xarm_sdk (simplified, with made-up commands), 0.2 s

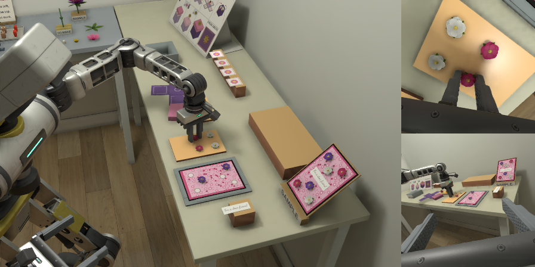R 334 -200 179, 48 87 -7, 87 -49 -2, 110. L 451 354 21, 0 0 -100, -66 -75 0, 24. Base. Camera 692 -668 929, -16 74 -65, 98 21 0
right.set_servo_cartesian([333.8, -200.1, 179.5, -160.5, -85.8, 41.4])
right.set_gripper_position(850)
left.set_servo_cartesian([450.8, 354.3, 20.5, -180.0, -0.1, -41.5])
left.set_gripper_position(187)
base.move(0.0, 0.0, 0.0)

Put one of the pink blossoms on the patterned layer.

right.set_servo_cartesian([333.6, -200.3, 179.3, -160.6, -85.8, 41.6])
left.set_servo_cartesian([450.8, 354.3, 23.4, -179.9, -0.2, -41.5])
left.set_gripper_position(179)
base.move(-0.1, 0.1, 0.0)
